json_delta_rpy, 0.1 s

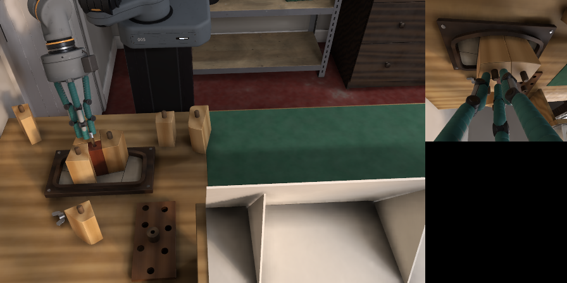R 587 -129 982, 45 14 -88, -67 70 -23, 22. Base. Camera 1332 154 1718, -69 3 -73, 4 100 -1

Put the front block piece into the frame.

{"arm": {"grip": 0.21}}
